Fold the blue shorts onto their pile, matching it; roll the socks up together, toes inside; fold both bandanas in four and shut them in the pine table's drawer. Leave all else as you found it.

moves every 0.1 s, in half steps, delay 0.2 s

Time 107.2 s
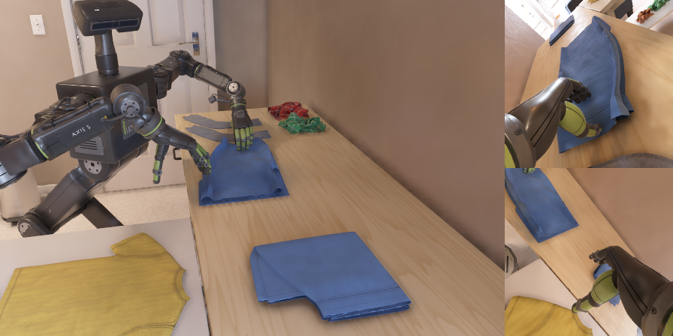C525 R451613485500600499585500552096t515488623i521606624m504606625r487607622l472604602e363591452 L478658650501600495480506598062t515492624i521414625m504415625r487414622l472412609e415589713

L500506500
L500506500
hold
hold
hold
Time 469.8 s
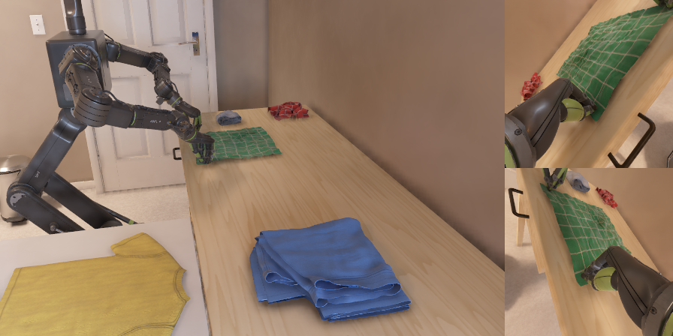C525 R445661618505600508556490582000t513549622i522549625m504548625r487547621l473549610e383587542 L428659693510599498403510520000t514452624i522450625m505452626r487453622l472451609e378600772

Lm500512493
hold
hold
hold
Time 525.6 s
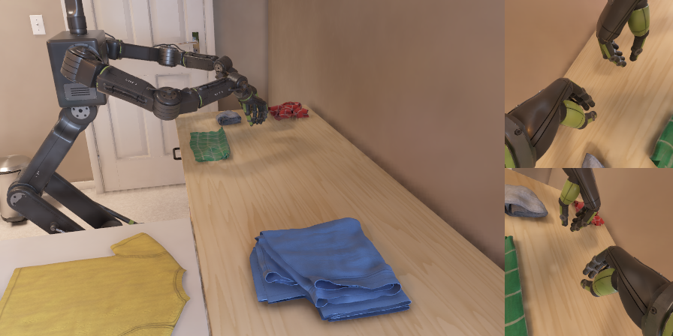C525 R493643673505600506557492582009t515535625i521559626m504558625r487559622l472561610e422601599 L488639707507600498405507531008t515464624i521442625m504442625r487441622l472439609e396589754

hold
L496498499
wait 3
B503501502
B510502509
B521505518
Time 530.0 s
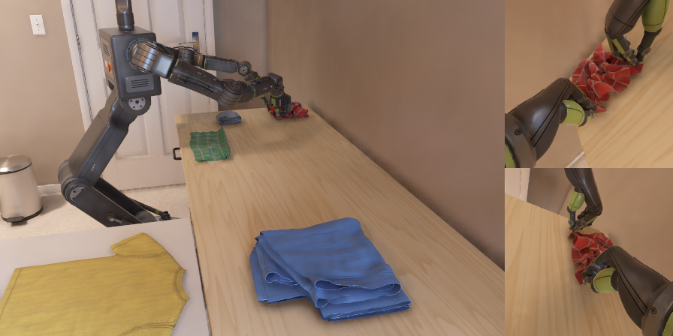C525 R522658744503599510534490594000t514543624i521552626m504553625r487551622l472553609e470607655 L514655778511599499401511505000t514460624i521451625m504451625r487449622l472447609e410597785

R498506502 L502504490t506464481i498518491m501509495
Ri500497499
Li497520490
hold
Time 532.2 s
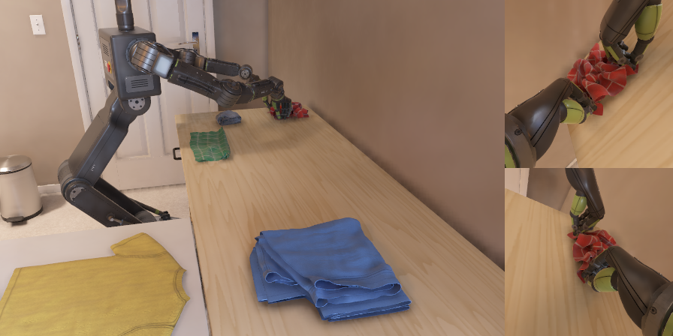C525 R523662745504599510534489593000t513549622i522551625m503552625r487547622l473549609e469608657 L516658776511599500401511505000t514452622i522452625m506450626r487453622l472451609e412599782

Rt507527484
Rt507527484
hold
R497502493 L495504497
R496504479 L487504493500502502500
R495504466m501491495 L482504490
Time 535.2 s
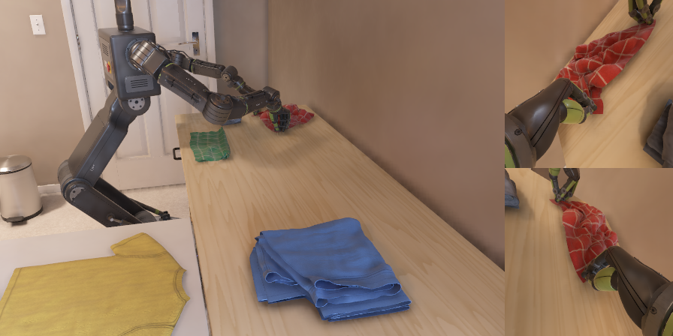C525 R519662700505599511538488592000t513551622i522551625m504553625r487547622l473549609e463611614 L495658763510599499401510514000t514452622i522452625m506450626r487453622l472451609e397603796

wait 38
R497508495 L496506499
R499508484 L494506491
R505508468 L490506480
R509508457 L490506471500502500500
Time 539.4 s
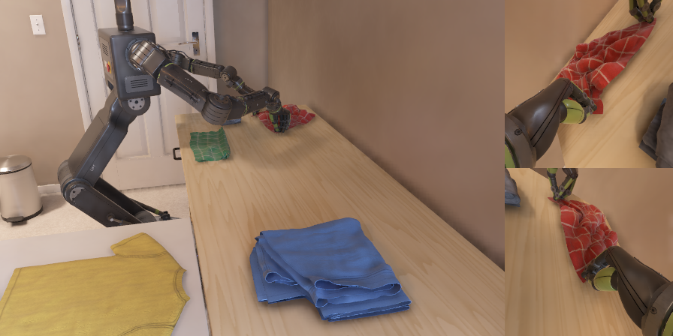C525 R518662699505599510539489592000t513551622i522551625m504553625r487547622l473549609e462610612 L495658762510599499401510514000t514452622i522452625m506450626r487453622l472451609e397603797

R509506455 L490506467
R509506457496498501500 L490504467498502502500
R509508457 L490504467498502502500
R509508457 L490506469
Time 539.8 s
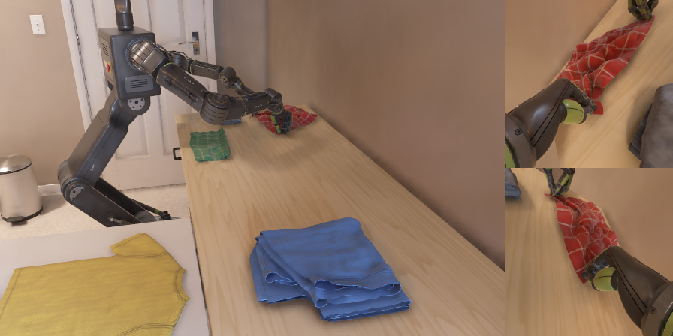C525 R520662692504599510539489592000t513551622i522551625m504553625r487547622l473549609e461609609 L493658758511599499402511514000t514452622i522452625m506450626r487453622l472451609e397604796

R507508457 L490504467
R507506457 L491504465500502500500
R507508455 L491504465
R507508457 L491504465500502502500
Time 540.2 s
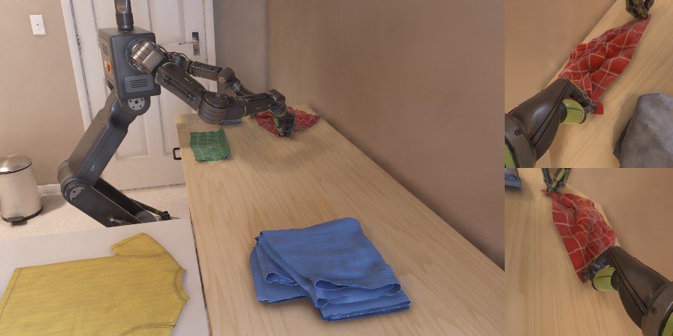C525 R523662684504599509538490592000t513551622i522551625m504553625r487547622l473549609e460607605 L492658751510599498402510515000t514452622i522452625m506450626r487453622l472451609e398605794

R505508458498500502500 L493504464
R503508456 L493504464500502500500
R503506456498502502500 L493504464498504500500
R499506455 L494504462
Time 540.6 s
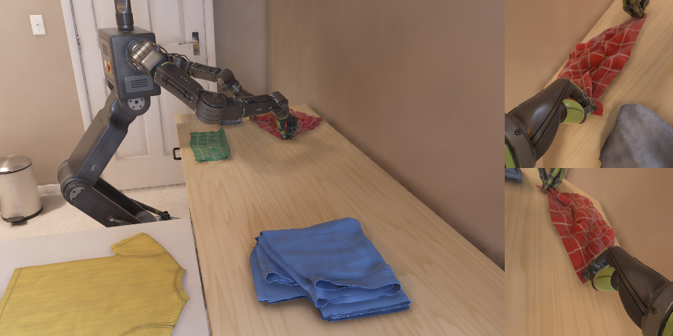C525 R525662675504599509538490592000t513551622i522551625m504553625r487547622l473549609e458606601 L491658744510599498402510516000t514452622i522452625m506450626r487453622l472451609e399607792

R497506456498502500500 L496504462500504500500
R493506458498504500500 L496504460
R491506457 L496504460500502502500
R488506459498502502500 L496502462500504502500
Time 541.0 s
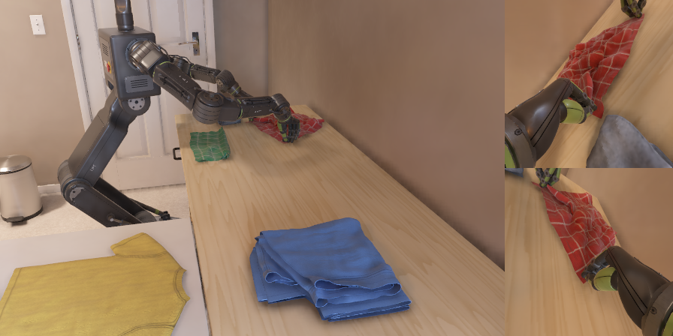C525 R526662666504600509539490591000t513551622i522551625m504553625r487547622l473549609e456604597 L491658737511599498402511519000t514452622i522452625m506450626r487453622l472451609e401608789

R486506458498502502500 L496504462
R484508460 L493504466500502500500
R482508459498502500500 L489504465500502500500
R480506461 L487504467500504500500
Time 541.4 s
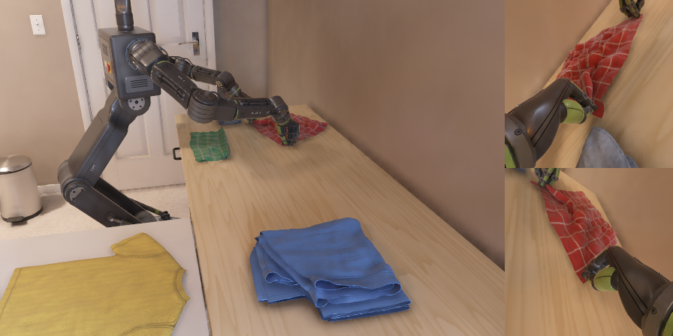C525 R524662658504600509542490590000t513551622i522551625m504553625r487547622l473549609e452602592 L490658728510599498403510521000t514452622i522452625m506450626r487453622l472451609e404610785

R477508463498502502500 L485504466
R475506464 L480504467500504502500
R470506465498502502500 L477504471
R468506467 L477504473498502500500
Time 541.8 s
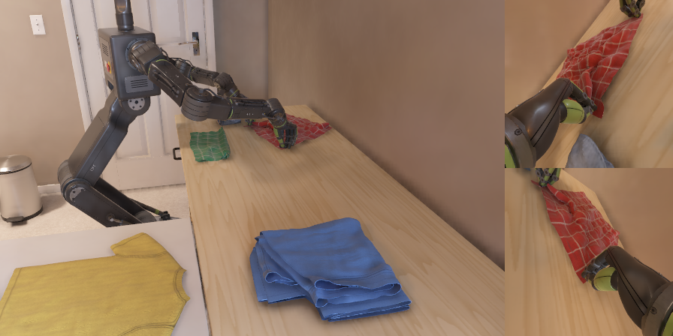C525 R521662650505600509543490590000t513551622i522551625m504553625r487547622l473549609e448598586 L489658721510599498403511523000t514452622i522452625m506450626r487453622l472451609e405611782

R465508470 L475504474498502500500
R465508470 L475504474
R465506472500502502500 L473504474500502502500
R463506472 L472504476
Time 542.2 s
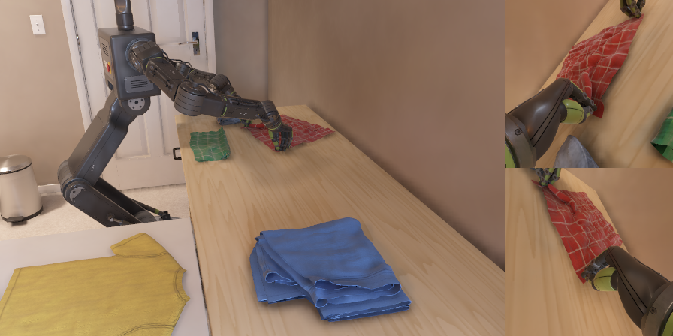C525 R516662643505600508544490589000t513551622i522551625m504553625r487547622l473549609e444592580 L484658716510599497404511524000t514451622i522452625m506450626r487453622l472451609e405613781

R463506474 L472506476500504500500
R463506474 L472506478
R462506476 L472504480
R473508484 L479504485
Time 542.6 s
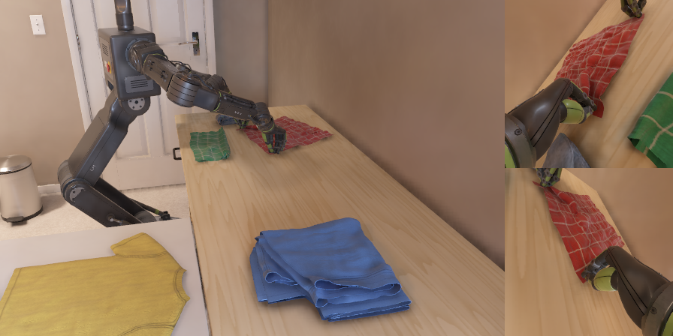C525 R509662637505600509546490588000t513551622i522551625m504553625r487547622l473549609e441583576 L480659710510599497404511526000t514451622i522452625m506450626r487453622l472451609e404615779

hold
R492506498
R492506498498500502500 L496504499
hold
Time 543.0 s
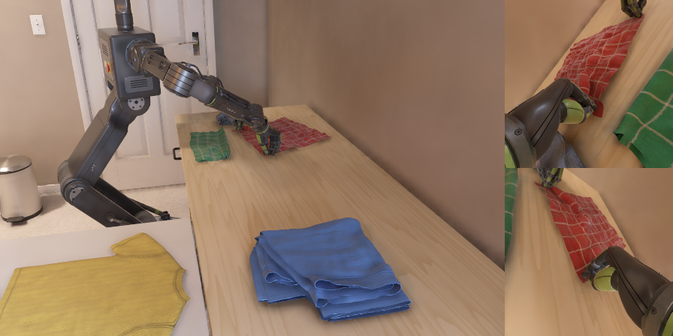C525 R505662634505600509546490588000t513551622i522551625m504553625r487547622l473549609e440576575 L476659708511599497404511526000t514451622i522452625m506450626r487453622l472451609e403616779

hold
hold
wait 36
R494496499500504502500t506525485i497482491m501492496r500501500l499501501 L496492499500496502500t505473484i497518491m499511494r500499500l500499500
R496482499500508502500t504509494i499495497m500501498r500508501l497508502 L498480500501490504500t503489494i498505498m498500498r500491501l498492501
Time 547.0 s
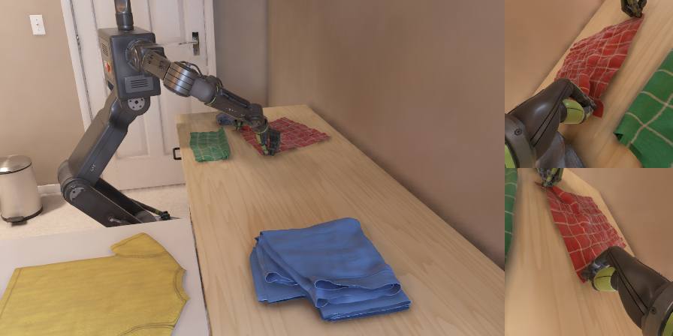C525 R505662634505600508546491588000t513551622i522551625m504553625r487547622l473549609e440575575 L476659708510599497404511526000t514451622i522452625m506450626r487453622l472451609e403616779

R498472502500510500500t502482502i500513500m500515501r498524503l498517502 L502470500502488502500t502516502i500487501m499487500r498478501l498480501
R499468504498510500500t502474503i500519500m500520501r499523500l500525500 L502468502502486502500t503528503i501474501m500480500r499476501l501474500
R506470509498512502500t502469504i499520501m500515501r501515499l502520499 L505470503500480502500t502529503i500479500r501485499l502481499
R515472515498516502500t500480501i499514500m500509499r502507498 L511472504500472502500i499485499m500486500r502491499
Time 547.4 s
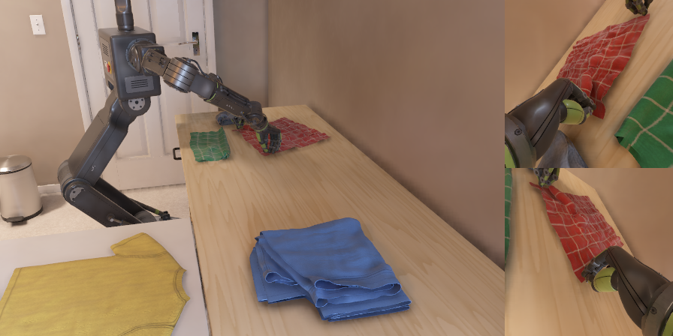C525 R505659633504600508550491586000t513549621i522554625m504557624r487557623l470557611e440571574 L476656707509600498403509521000t513453621i521448626m503446625r487444622l470442610e405616777

R528476524498518502500m500504500r501505499l501504499 L521476506502470502500r501495499l501497499
R538474532498518502500t500497500 L529476508502468502500r500496500
R546476534498520502500 L533478509502468502500l500499500e527484467
R550480537498520500500r500501500l500501500 L534480511500470502500e529480469
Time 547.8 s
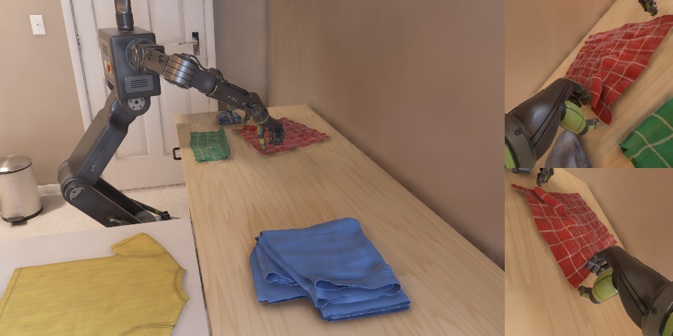C525 R508654637504600506559493580040t515519624i521574625m504574625r488573622l472577610e440571575 L479650708507600499400507503040t515481624i521426625m504426625r487426622l472423609e408614773

R549486539498520500500e524582534 L534486513500470502500e528474471
R545490538498520502500 L532494513502468502500e530468472
R544496534498520502500 L532498511502468502500e531464470
R542504533498520502500 L532502511500468502500e527466469
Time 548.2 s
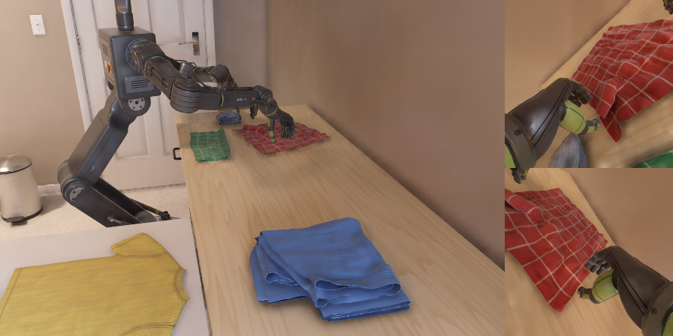C525 R519650644503600504570495571042t515518625i521575625m504575626r487575622l472578609e443591579 L487647711504600500402504480042t515482624i521425625m504424625r487424622l472422609e414611767

R542506535498520502500 L532506511500468502500e525466466
R542510535498522502500 L534510513500468502500e524468462
R544516536498522502500 L534516515500468502500e521472457
R540518533498520500500 L532516513500470500500e518476453
